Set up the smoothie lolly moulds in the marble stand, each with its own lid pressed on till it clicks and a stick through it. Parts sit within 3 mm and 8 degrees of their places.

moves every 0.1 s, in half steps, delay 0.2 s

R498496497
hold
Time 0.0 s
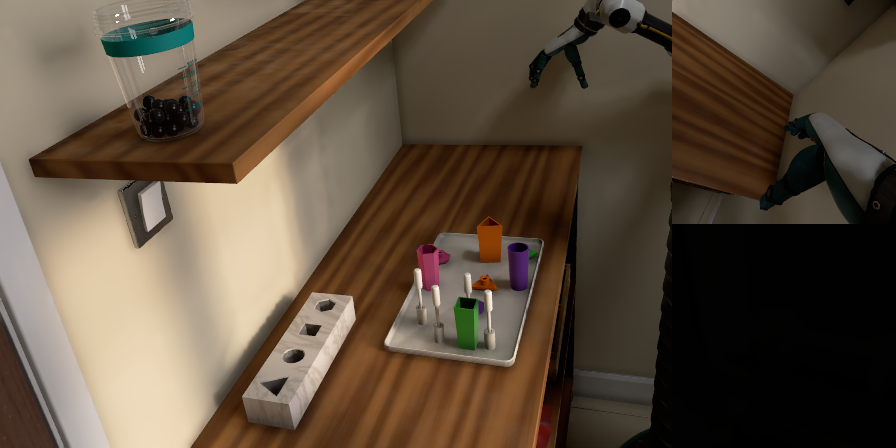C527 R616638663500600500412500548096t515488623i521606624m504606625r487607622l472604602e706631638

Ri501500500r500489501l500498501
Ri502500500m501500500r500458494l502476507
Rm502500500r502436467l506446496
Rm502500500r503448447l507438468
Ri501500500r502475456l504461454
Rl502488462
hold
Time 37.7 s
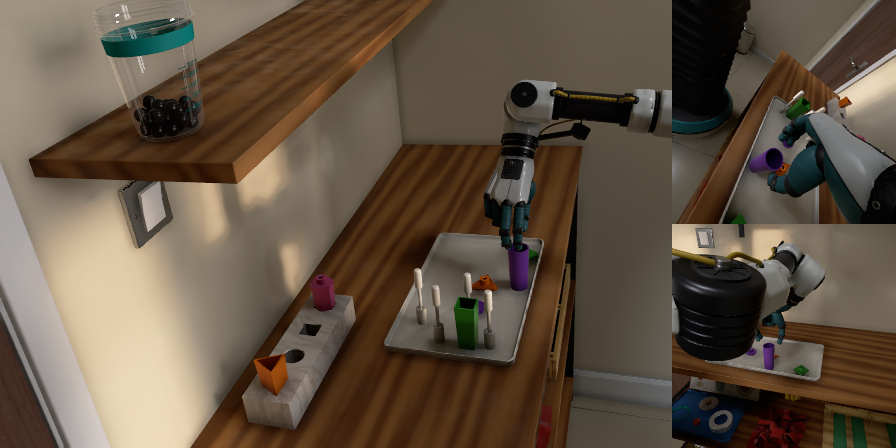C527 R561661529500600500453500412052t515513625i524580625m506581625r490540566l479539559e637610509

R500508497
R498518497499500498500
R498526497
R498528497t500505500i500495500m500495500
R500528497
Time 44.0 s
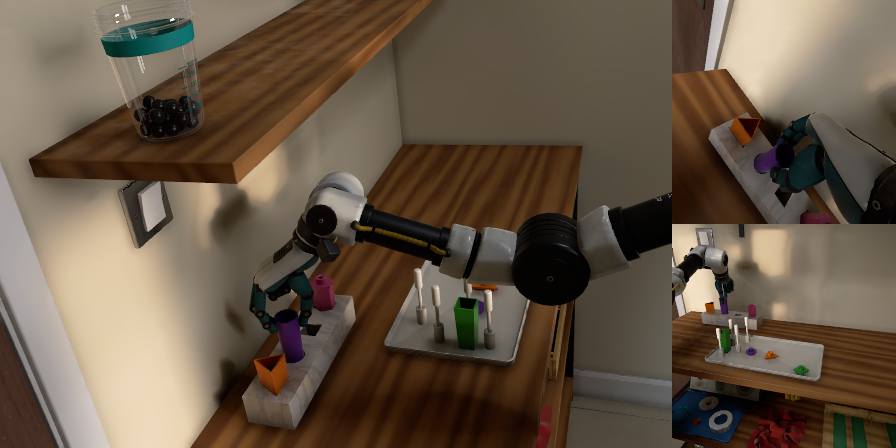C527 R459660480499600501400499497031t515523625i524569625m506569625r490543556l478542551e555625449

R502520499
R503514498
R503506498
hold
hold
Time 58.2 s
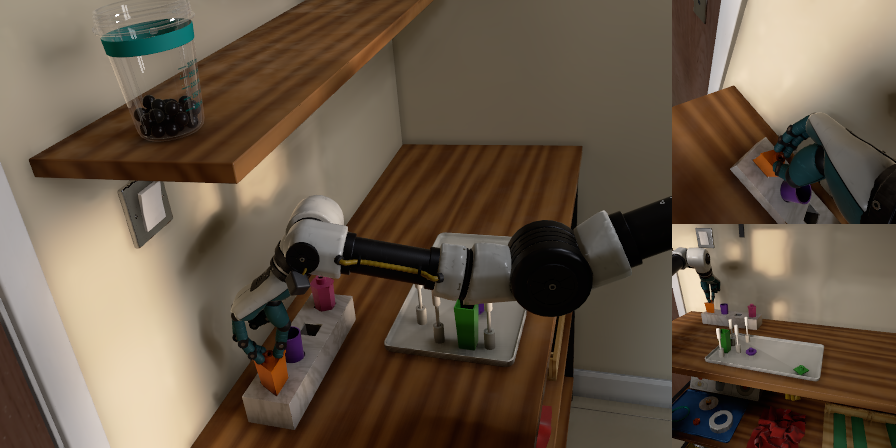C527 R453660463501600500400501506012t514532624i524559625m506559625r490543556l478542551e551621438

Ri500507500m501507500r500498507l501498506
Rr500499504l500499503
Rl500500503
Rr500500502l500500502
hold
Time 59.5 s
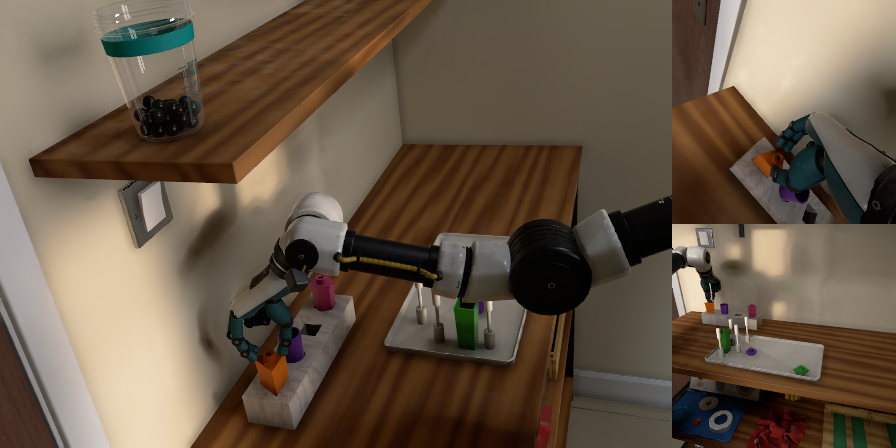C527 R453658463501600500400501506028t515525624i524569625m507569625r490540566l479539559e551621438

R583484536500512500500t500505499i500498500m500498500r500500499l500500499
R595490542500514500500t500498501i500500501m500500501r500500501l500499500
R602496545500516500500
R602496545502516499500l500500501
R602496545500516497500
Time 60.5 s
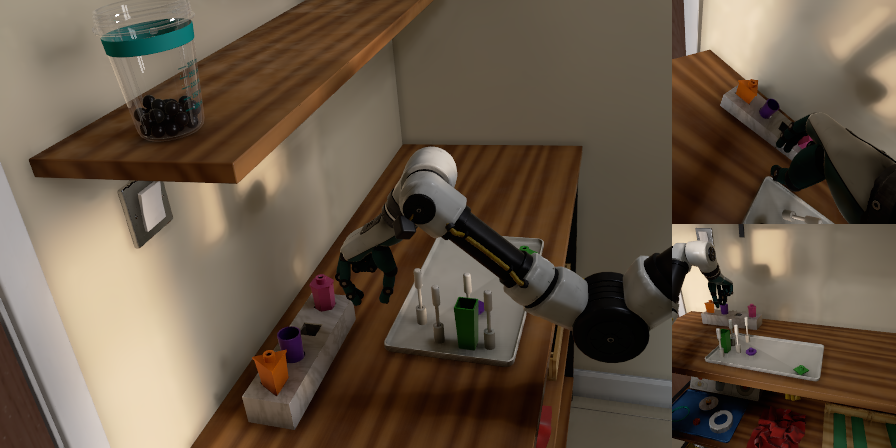C527 R499653484500600500404500529027t515526625i523568626m507568626r490540566l479539560e578653451

R602496545500516500500
R602494545500516500500
R595496542500516500500
R588498540500516500500
R567502528499510498500
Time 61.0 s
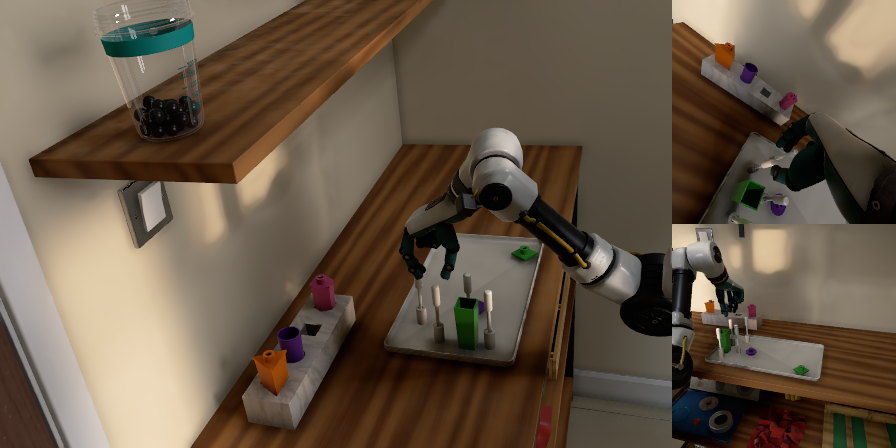C527 R522653496500600500409499541027t515526625i523568626m507568626r490540566l479539560e598657467

R543506516499504498500
R521506505
hold
hold
R499498498
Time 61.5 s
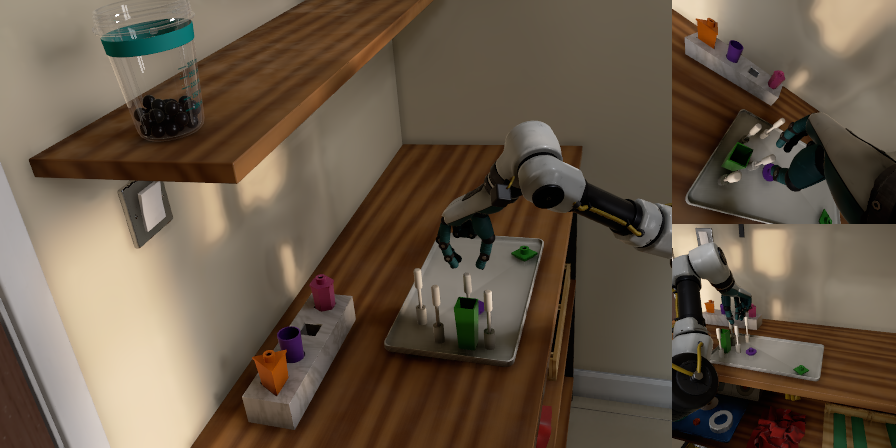C527 R535654502500600500412500547027t515526625i523568626m507568626r490540566l479539560e624649487

hold
hold
R498512497
R495528496t500506500i500493500m500494500
R496536495
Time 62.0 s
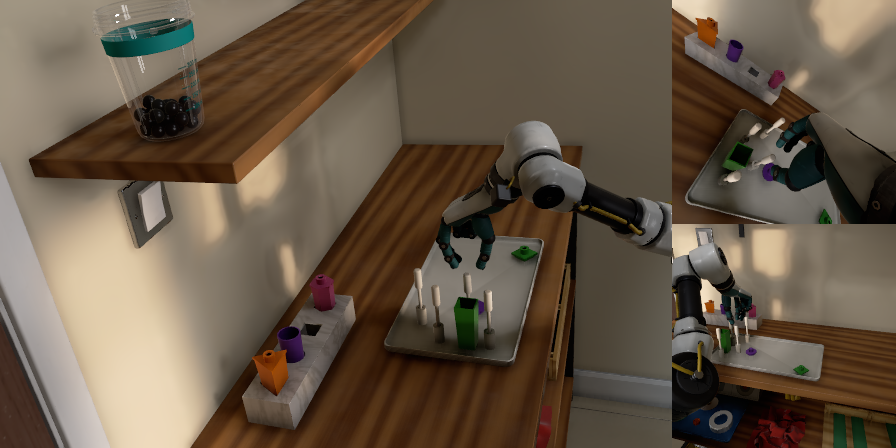C527 R535655502500600500412500547027t515526625i523568626m507568626r490540566l479539560e624649487

R498530497i500492499m500494499
R500518497t500505499i500492499m500494499
Rt500505500i500493500m500494500
R500498497i500495500
Rt500499500i500499499m500495500
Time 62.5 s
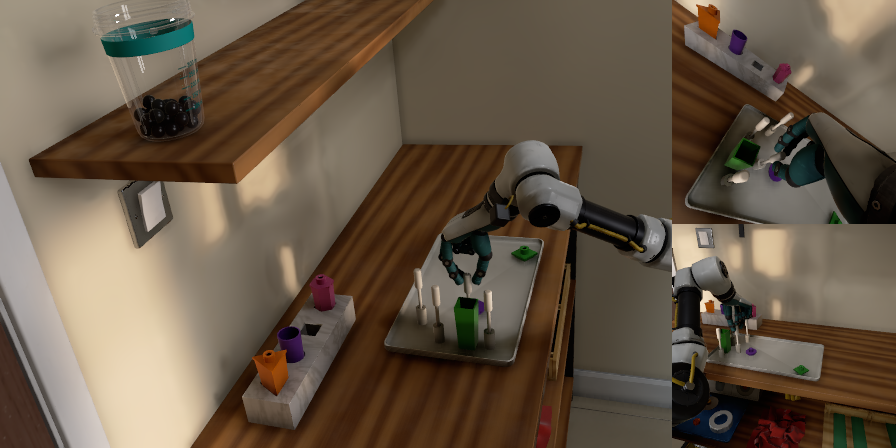C527 R534662501500600500412500547011t515533624i524557626m507560625r490540566l479539560e625653482

Ri500500499m500494500
R499494498t500504499i500497499m500499499r500500499l500500499
R499476498r500500498
R499456498l500500498
R499446496r500500498
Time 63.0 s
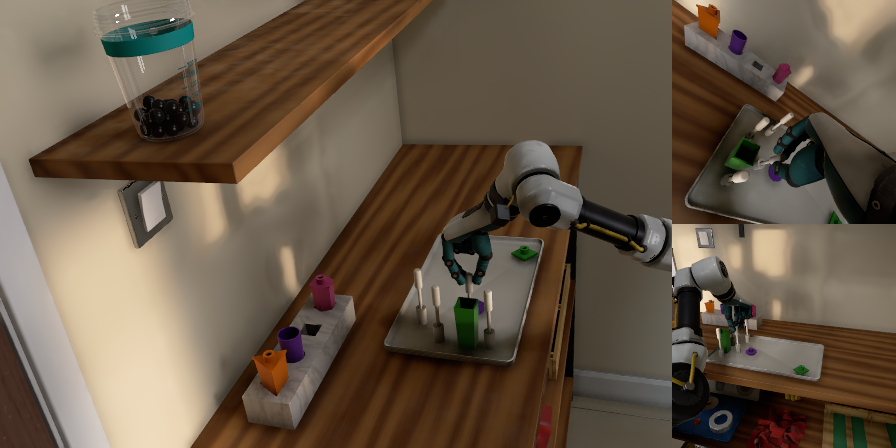C527 R534662502500600500412500547007t515533625i524555625m507555626r490540566l479539559e625653482

R499450496
R499466496t501503499
R499486498
hold
hold
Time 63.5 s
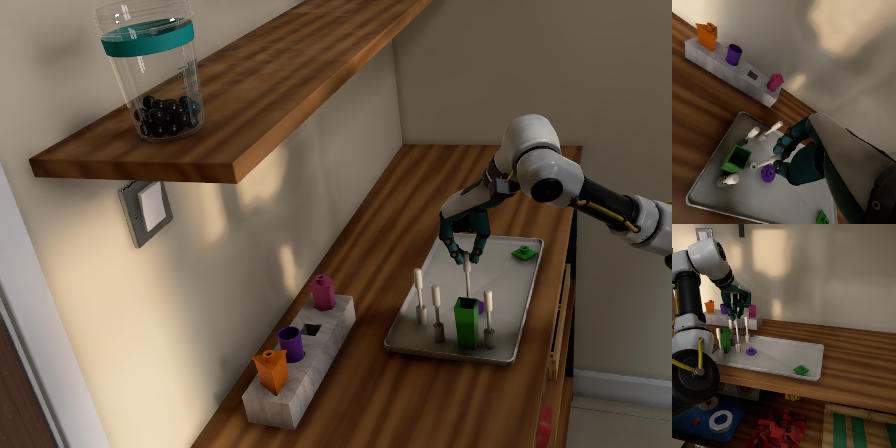C527 R534651501500600500412500547006t515535625i524554626m507557625r490540564l478539558e622649487

hold
hold
hold
R498498497
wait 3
R480490497500504500500
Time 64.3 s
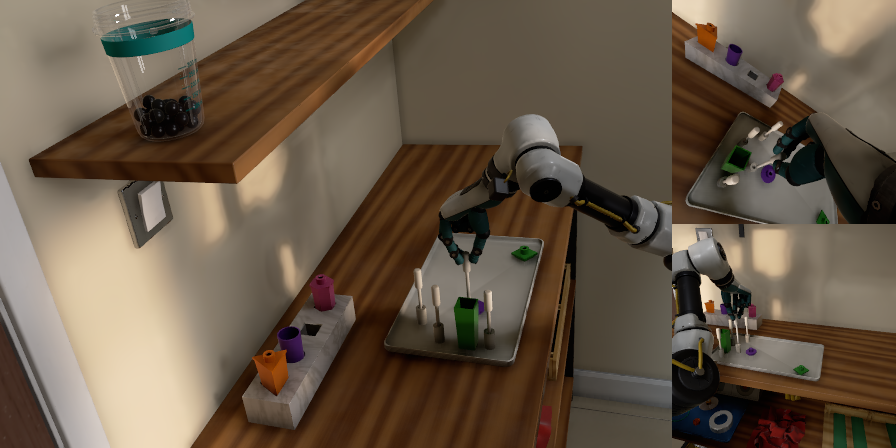C527 R534652501500600500412500547006t515534624i524554626m507557625r490540564l478539558e621649487

R456484494500506500500
R427476491497510500500
R407470491496514501500
R395466495496516501500
R391464500496518501500
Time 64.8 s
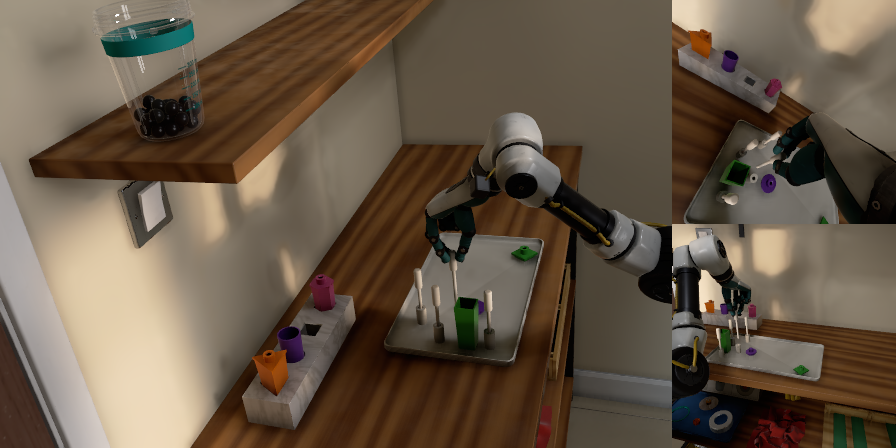C527 R523649501500600498414501552006t515534624i524554626m507557625r490540564l478539558e597654472

R394462510496518501500
R395460519496518501500
R398460527496518501500
R399462534497518502500
R413466536497516502500
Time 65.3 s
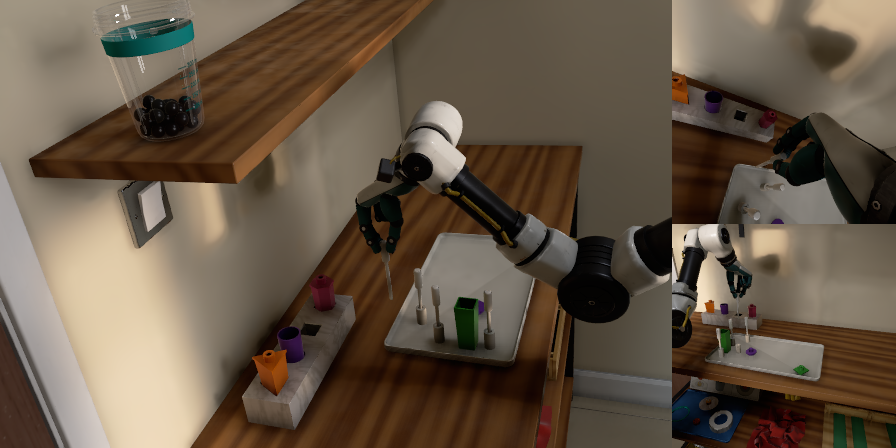C527 R495640503500600492423505564006t515534624i524555626m507557625r490540564l478539558e567637461

R423470536497514502500
R436472534497512502500
R450478529500510503500
R469484518500508503500
R486490508
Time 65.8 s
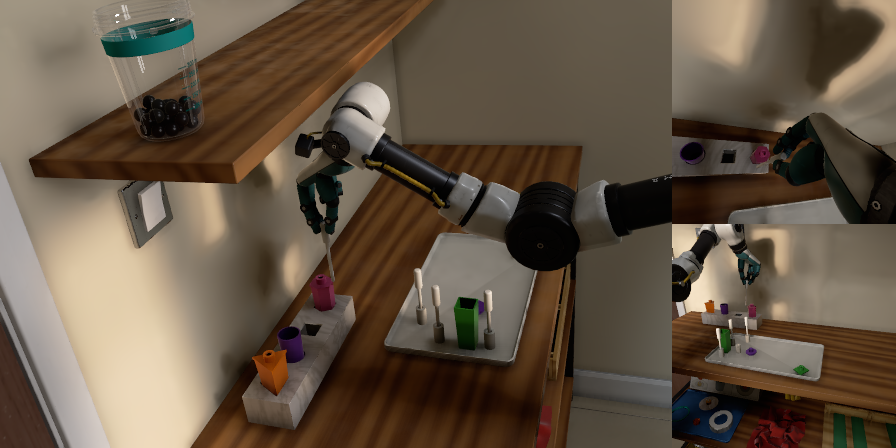C527 R476634511499599488431508572006t515534624i524554626m507557625r490540564l478539558e556617461

hold
hold
hold
hold
hold
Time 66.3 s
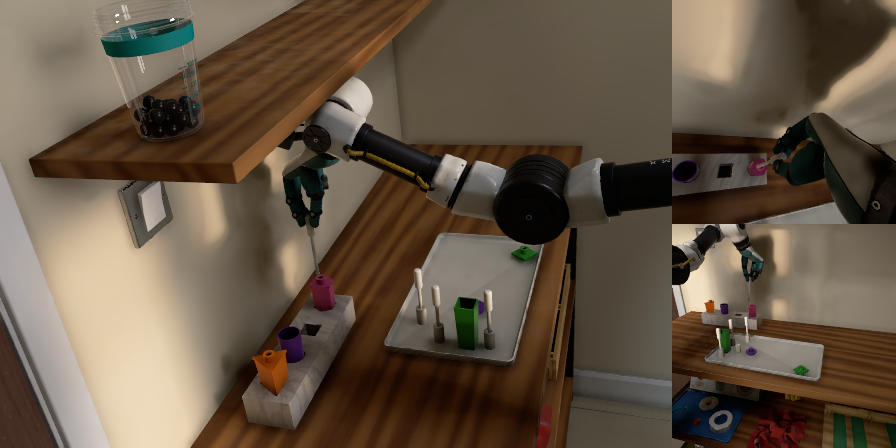C527 R471632513497599488433507574006t515534624i524554626m507557625r490540564l478539558e553609461

R506496498
hold
hold
hold
R502496496507500500500
R501494494514500499500
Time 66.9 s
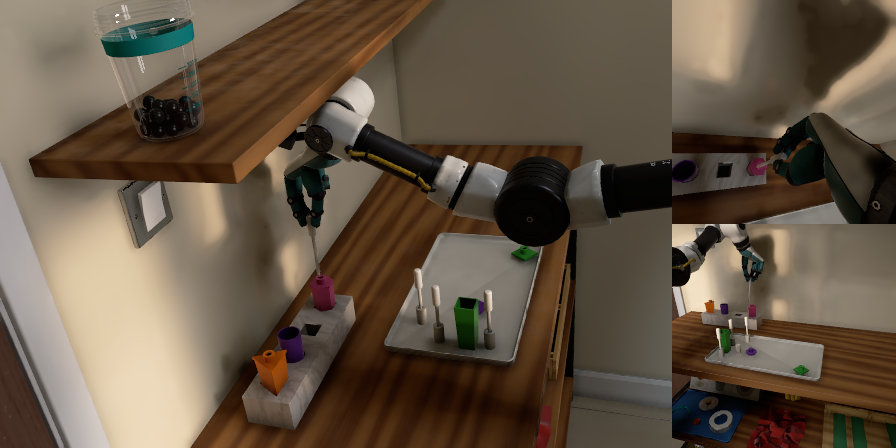C527 R472632513497599488433507574006t515534624i524554626m507557625r490540564l478539558e554610461

R501496492516500498500
R503496493514500499500
R502496496
hold
R502496499502500499500
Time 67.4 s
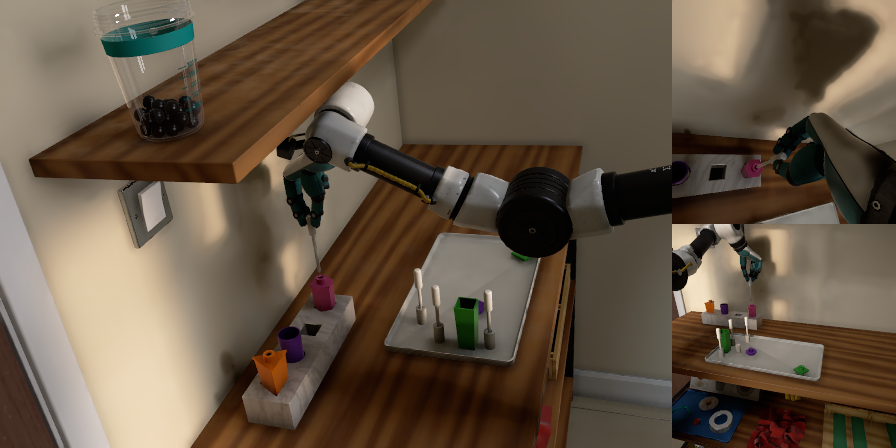C527 R472632513498600498433500575006t515534624i524554626m507557625r490540564l478539558e553613459

hold
R502496496
hold
hold
R502506496
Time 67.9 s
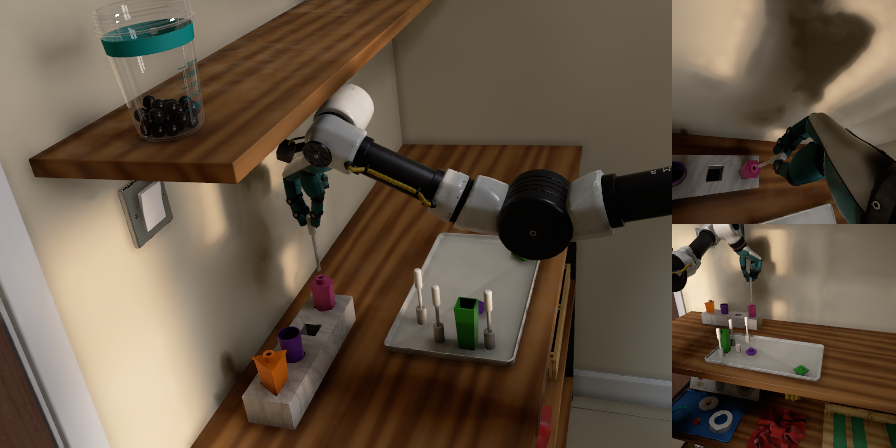C527 R471632513498600499433499575006t515534624i524554626m507557625r490540564l478539558e553613458

R503514498
R503518498
R503514498
R502512496
R502510496
hold
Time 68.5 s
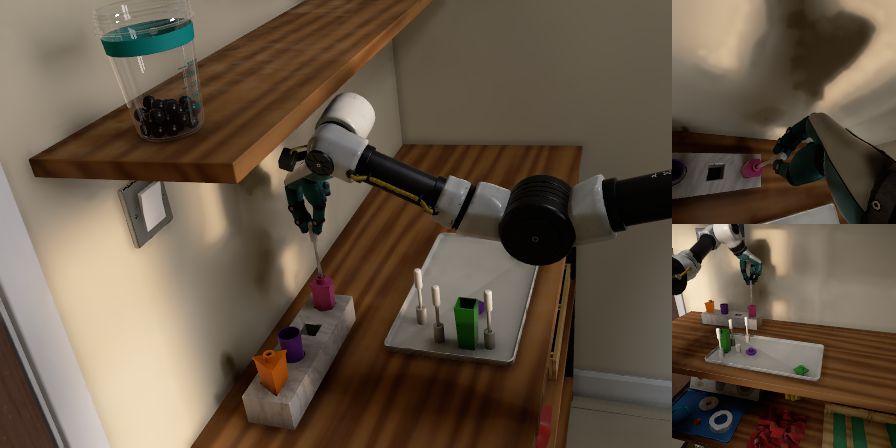C527 R472636513498600499433500575006t515534624i524554626m507557625r490540564l478539558e554616458

hold
hold
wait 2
R502512496
R502528496
R503546498
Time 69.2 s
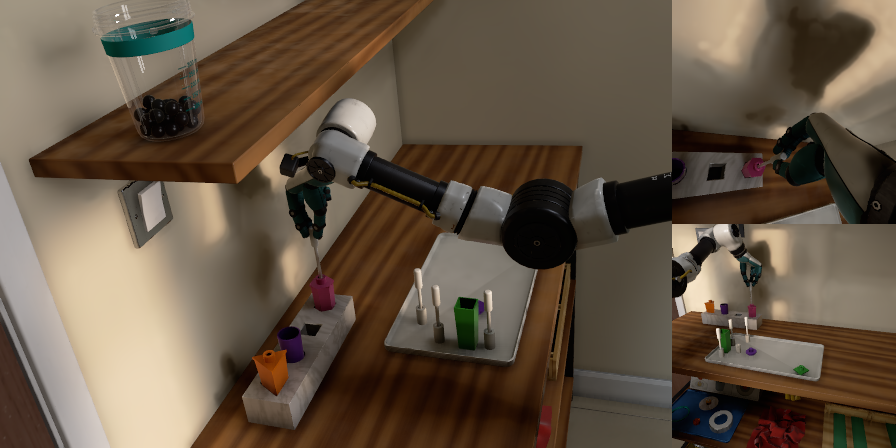C527 R472637513498600499433499575006t515534624i524554626m507557625r490540564l478539558e554617458

R502550499
R503550498
R502540496
R502528496
R500518497
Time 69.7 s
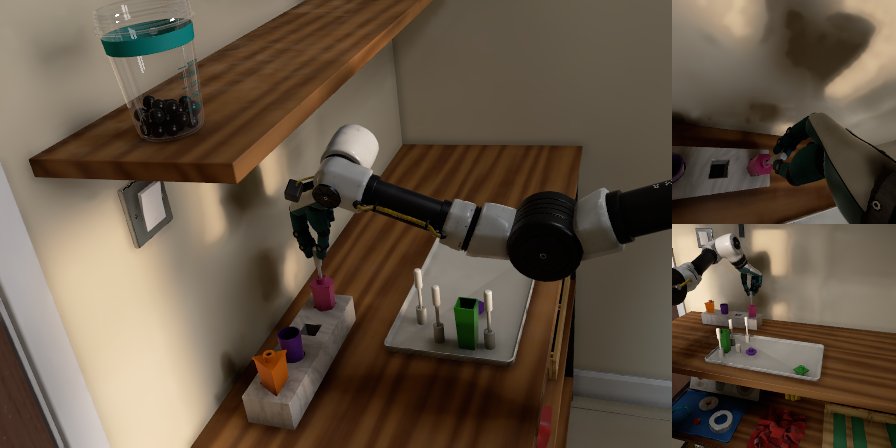C527 R472649513498600499433500575006t515534624i524554626m507557625r490540564l478539558e557622458

R502508499
hold
R503498498
hold
Rt501502500
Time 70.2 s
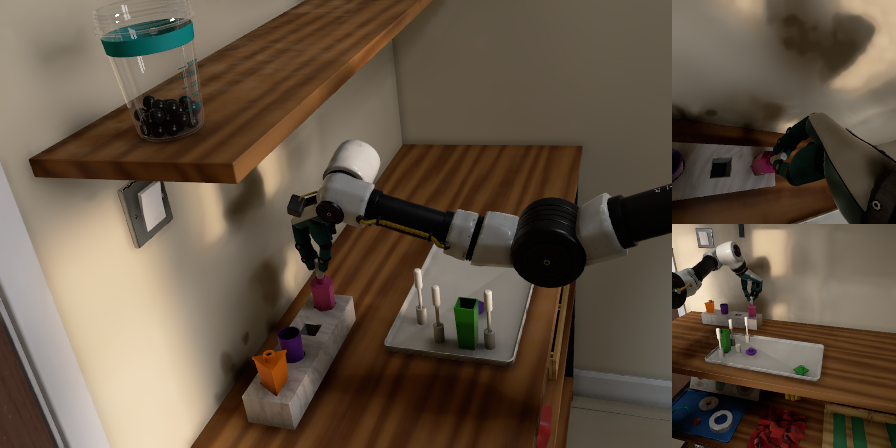C527 R472654513498600499433499575006t515535624i524554626m507557625r490540564l478539558e557624457

Rt500501500i500499500m500499500
Rt500499500i500501500m500501500
R502498496t500497500i500504500m500504500
Rt500495500i500506500m500506500
Rt500490500i500514500m500511500r500500501l500500501
Rt500494500i500511500m500508500r500500502
Ri499507500
Rl501500501
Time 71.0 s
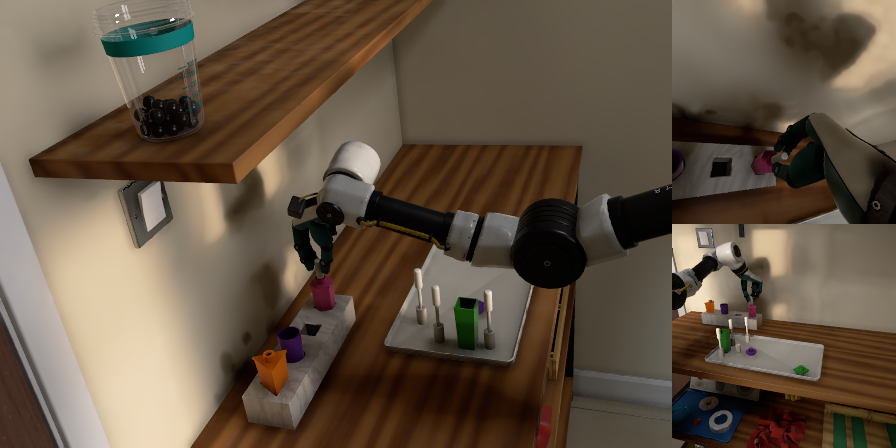C527 R472654513498600499433499575018t515529625i524561626m507563625r490540564l478539558e557624457

hold
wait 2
R502476499t500498500i500502500m500503500
R506454498
R522438504
R543444508
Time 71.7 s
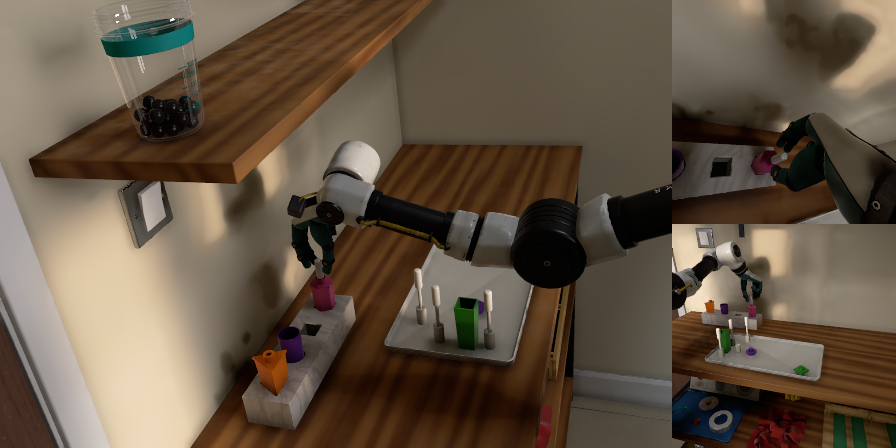C527 R472652513498600499433499575029t515525625i524569626m507569625r490540566l479539559e557623458

R572474517
R594510524
R605532525
R608534520
R609536510
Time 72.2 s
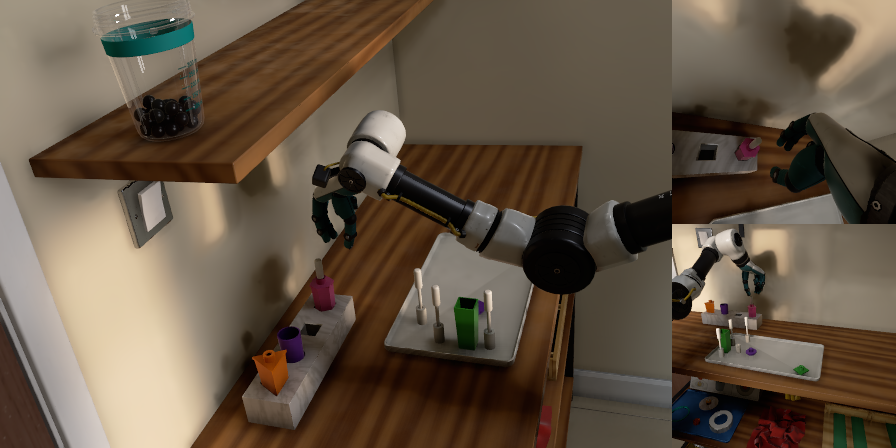C527 R485645517498600500433499575032t515524625i524570626m507571625r490540566l479539559e564632462

R612536501500500497500
R608536489
R608536481
R604536474499500498500
R601540469
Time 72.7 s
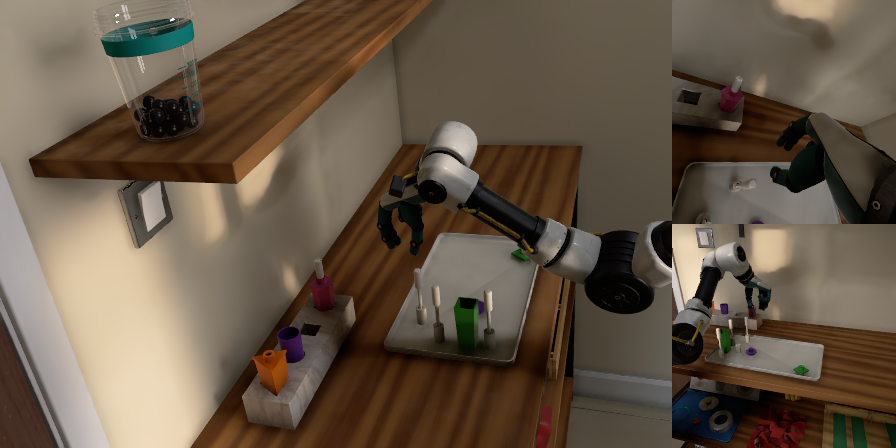C527 R512655520498600500433499575032t515524625i524570626m507571625r490540566l479539559e590650472

R589552470
R568560475499500498500
R540558483
R514546492
R502528496
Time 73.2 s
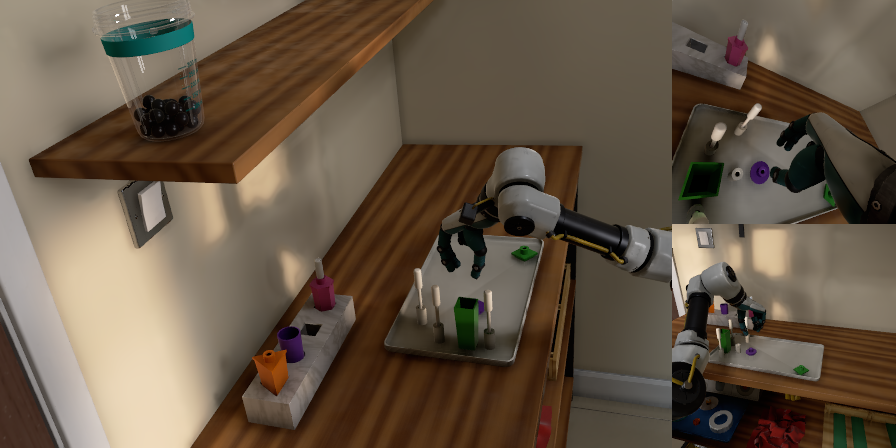C527 R536667514499600501433499574032t515524625i524570626m507571625r490540566l479539559e623655480

R499510498
hold
hold
hold
hold
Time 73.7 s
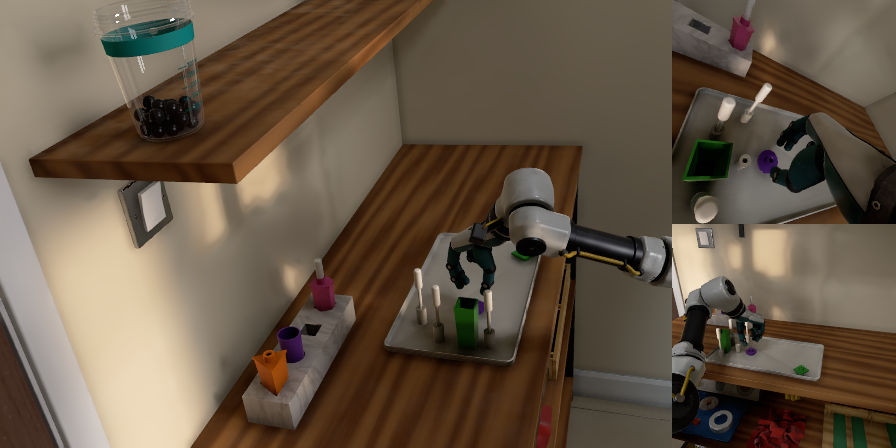C527 R538674513499600500433500575032t515524625i524570626m507571625r490540566l479539559e627657478

hold
R499496498
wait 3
R498514497
R498528497500500497500t500506500i500494500m500495500
R499536496
R500530497t500506500i500494500
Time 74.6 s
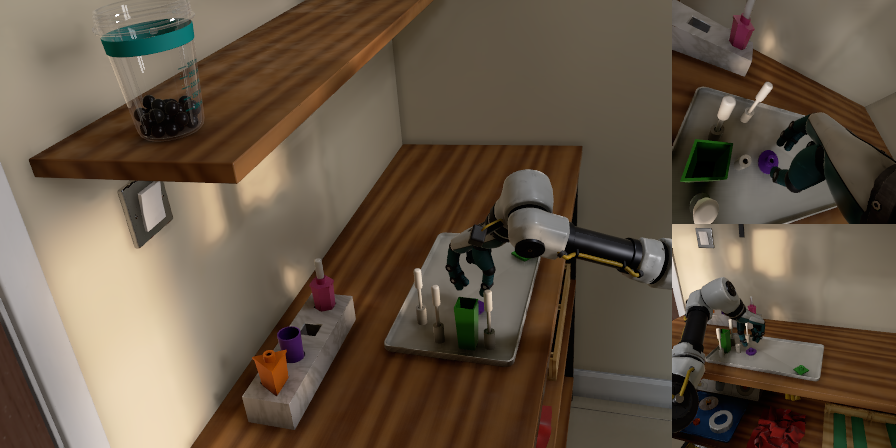C527 R538676513500600500433500575032t515524625i524570626m507571625r490540566l479539559e627657477

R500520497t500505500i500494500m500495500
Rt500505500i500494500m500495500
Rt500505500i500494500m500495500
Rt500505500i500494500m500495500
Rt500500499i500498499m500495500
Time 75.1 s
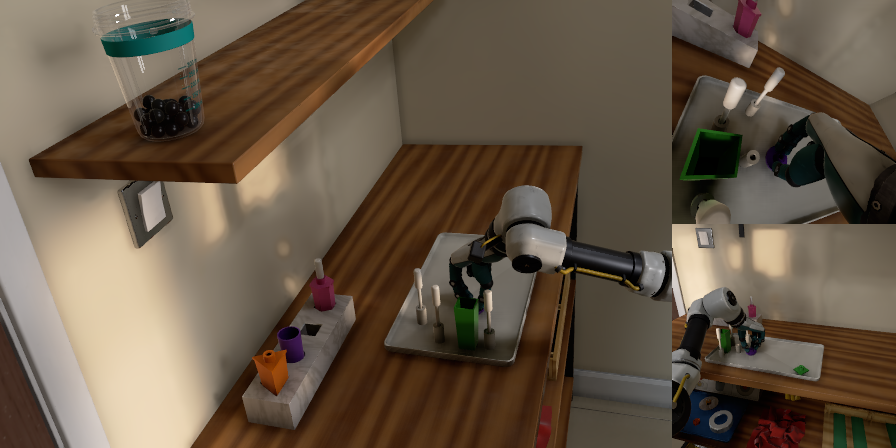C527 R538682513501600500433500575013t515533625i524559626m507562625r490540566l479539559e627660473

Rt501505498i499497498m499499499
Rt501512496i499495498m499497498r500500498l500500499
R500494497t502518494i499493498m499495497r500500497l500500497
R500482497t502516495
R500468497i498491497m500493497r500500497
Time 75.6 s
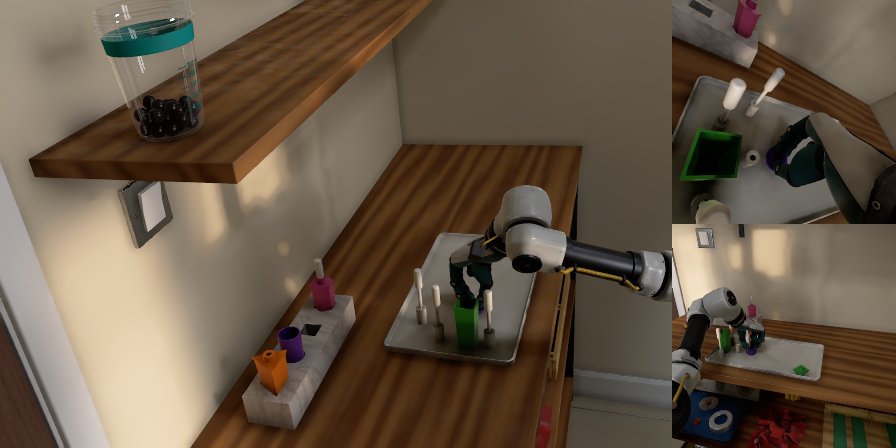C527 R538682513501600500433500575010t515534624i524558625m506560625r490540565l479539559e627660473

R499460498r500500497l501501498
R499462498l501501498
R499476498r500500497l501501498
R500488497l500500498
Rt502511497i498492497m500495498r500501497l500500498
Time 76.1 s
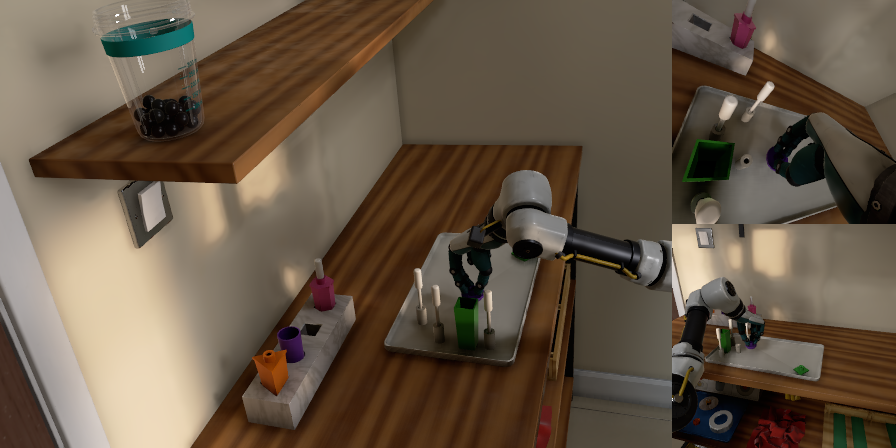C527 R538675513501600500433500575008t514536624i524558626m506560625r490540561l479540555e626658476

Rl500500498
R500494497i498493497
R499478498r499501498l500501499
R499456498
R499428498
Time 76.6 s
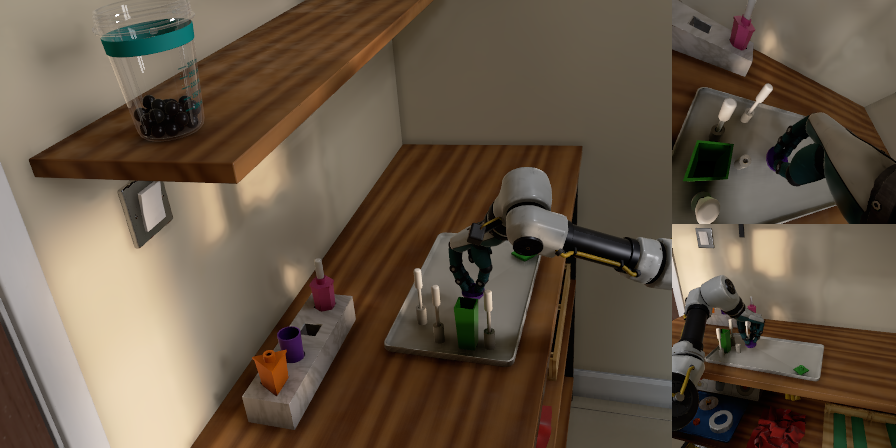C527 R538673513501600500433500575009t514535624i524557625m506560625r490541557l479540552e626657478

R496410495r500502499l500501499
R480404490
R459412481
R429440470t503513496i499492498m500494498
R410474461t503514495m500494497
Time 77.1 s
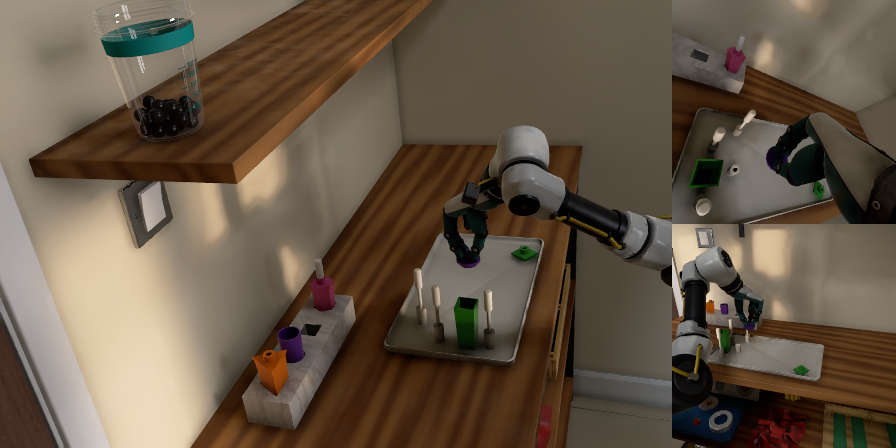C527 R535654512500600500433500575009t514535624i524557625m506560625r490543556l478542551e619653483

R401494456t503516495i498491497m500493497
R400500454i497490496
R402502457t503516495
R402504457
R401504456
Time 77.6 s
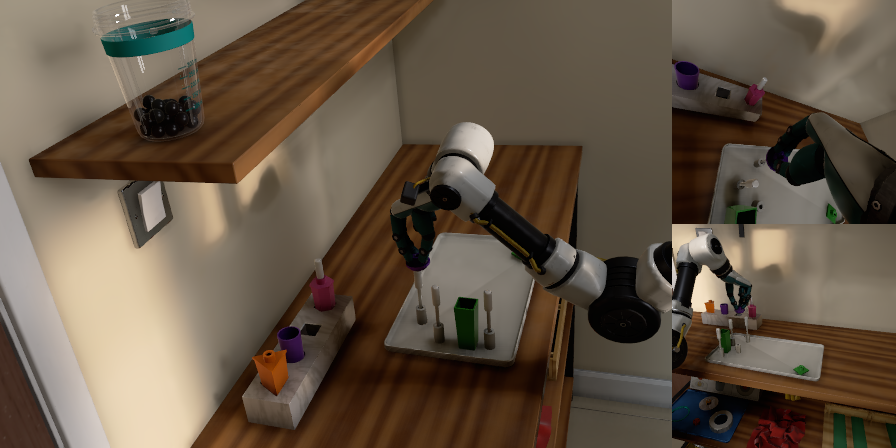C527 R509650501501600500433501575008t514535624i524557626m506560625r490543556l478542551e580652457

R401504456
R401502456
R404502456
R404504456501500502500
R403504459
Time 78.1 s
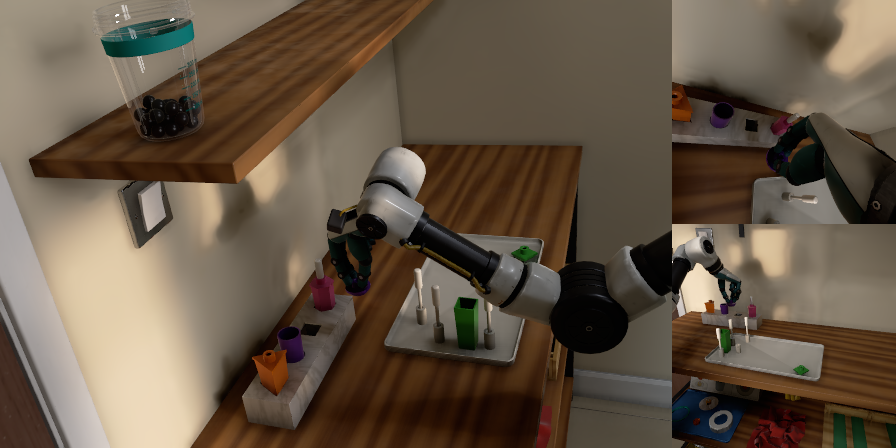C527 R483651490502600500433501574008t514535624i524557626m506560625r490543556l478542551e563640443

R407504461
R417506464
R440510472
R462512481
R484508492
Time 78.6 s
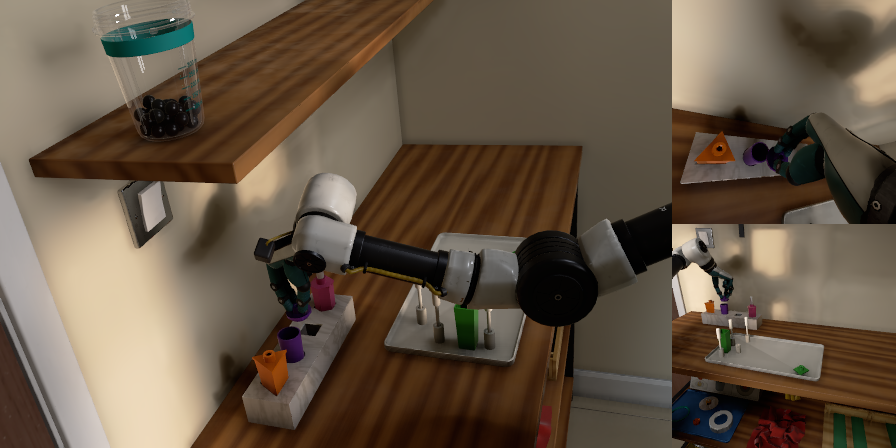C527 R462653481502600500433501574008t514535624i524557626m506560625r490543556l478542551e553626438

hold
R502498499
Rt505516494
hold
R503506498501500502500
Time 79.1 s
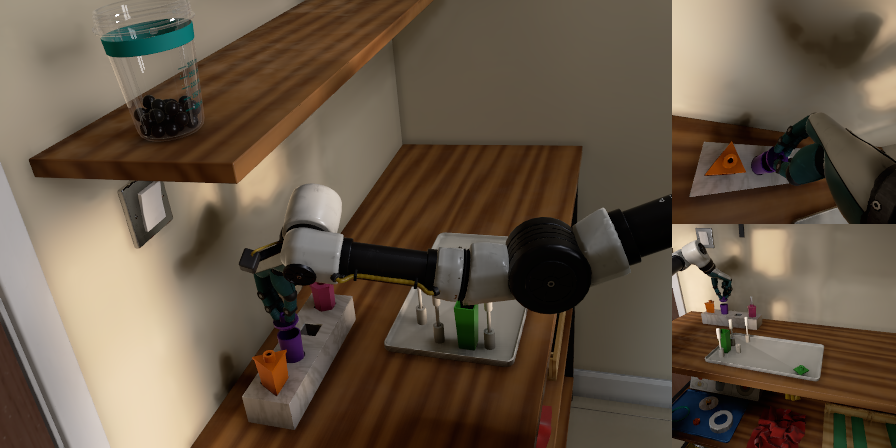C527 R459655479501600500433500574008t514535624i524557626m506560625r490543556l478542551e551620437

R503516498
R502520496
R502514496
R503514498
R503514498
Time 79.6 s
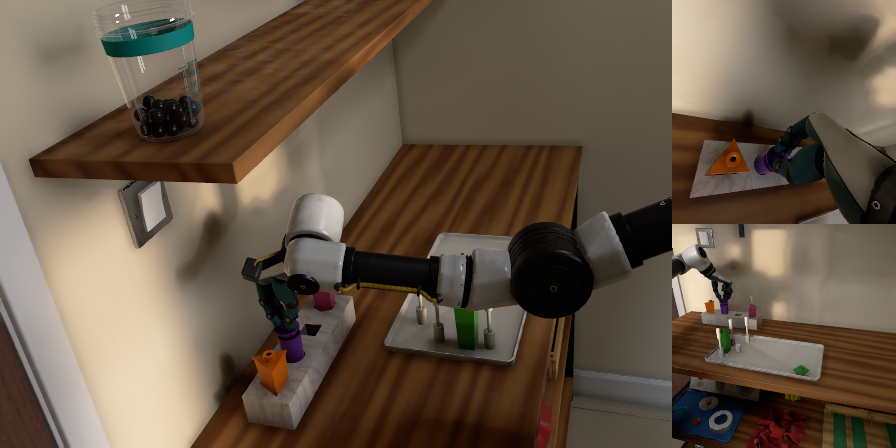C527 R459659479501600501433500574008t515535624i524558626m506560625r490543556l478542551e551622437

R503516498t502516495
R502520496
R503520498
R503518498
R502506499
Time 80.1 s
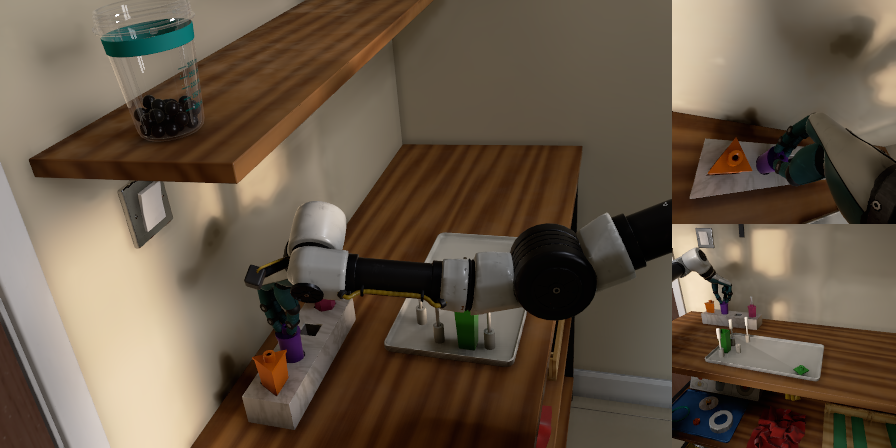C527 R459661479499600501433499574008t515535624i523557625m506559624r490543556l478542551e552622437

R502494496
R502480496
R502472496
R503472498t503514495i499492497m500494497
hold
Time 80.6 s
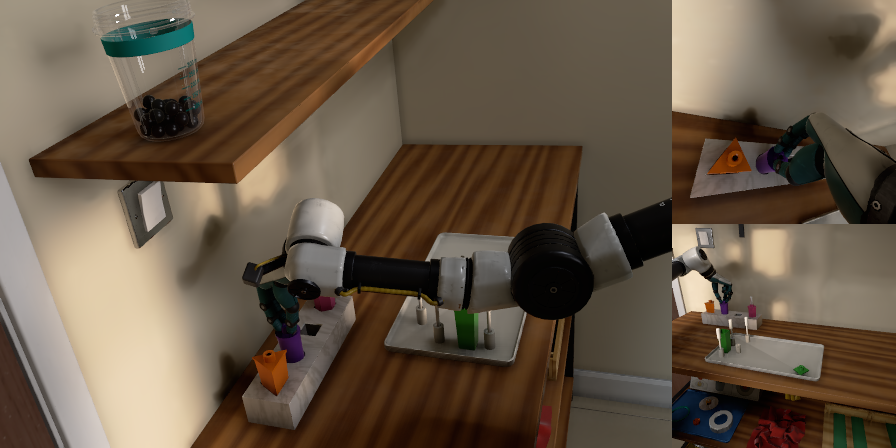C527 R458658479501600501433500574008t514535624i523557625m506560625r490543556l478542551e551622437

hold
Rt503511497i498493498m499495498
hold
hold
R503496498m500496498
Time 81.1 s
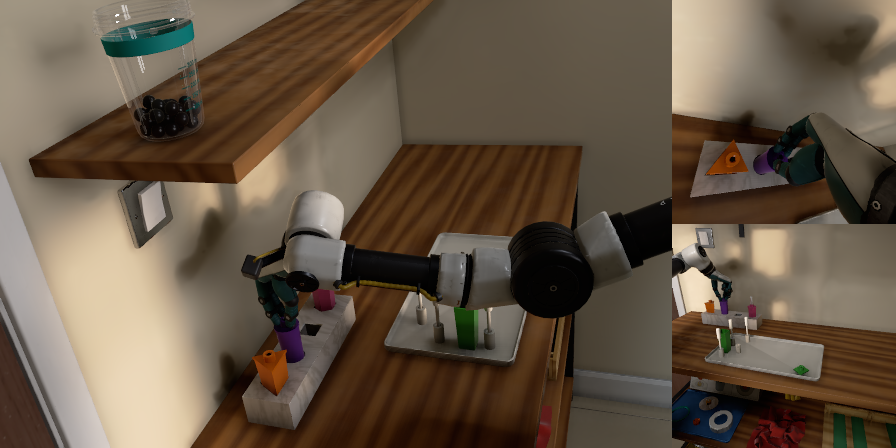C527 R459657479500600501433500574009t515535624i524557626m506560625r490543556l478542551e551622437

R505496496
hold
Rt502512496i498492497
hold
Rt502513496m500495498
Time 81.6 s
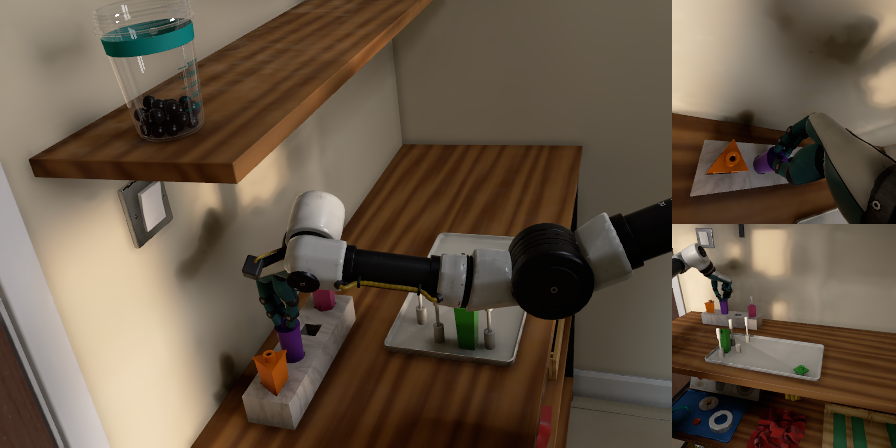C527 R459657479500600501433500574009t515535624i524557626m506560624r490543556l478542551e551622437

R503498498t502514496
R503504498
R502510499t502514495
R502512499
R500508497t501507498i499496499m500497499
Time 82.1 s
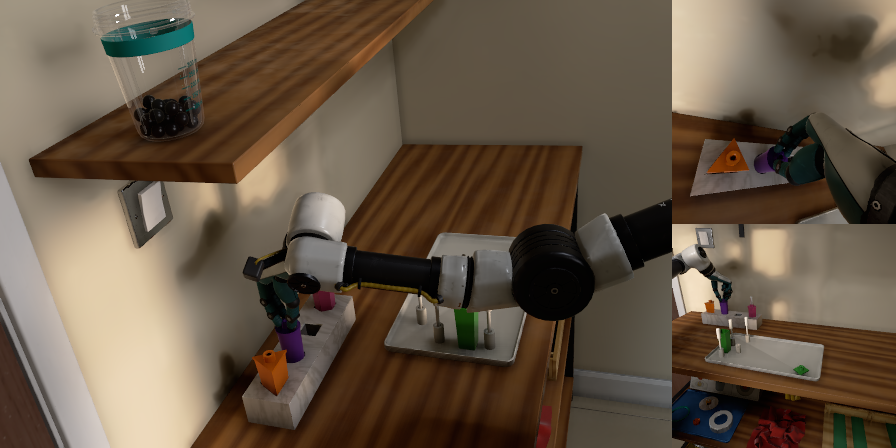C527 R459658479500600501433500574009t514535624i524557626m506560625r490543556l478542551e552622437

Rt500500501i500499500m500499500
Rt500498500i500502500m500502500
Rt500496500i500504500m500504500
Rt501490499i501513500m500511500r500499502l500499501
Rt501489499i500514499m500513500r500496503l501497503
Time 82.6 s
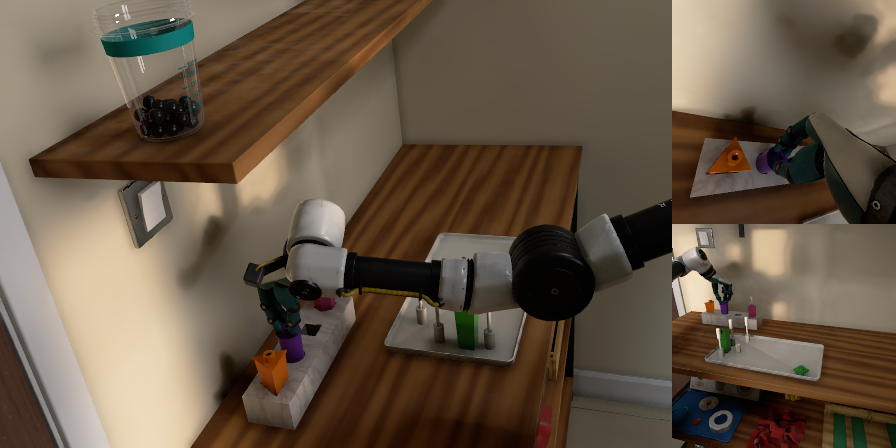C527 R459660479500600501433500574012t514533625i524559626m506561625r490543556l478542551e552623437

Rt501493500i500509499m500507500r500499505l500499504
R503496498m500501500r500499504l500499503
Ri500499500r500501505l500499506
Rr500499505
Rr500499504
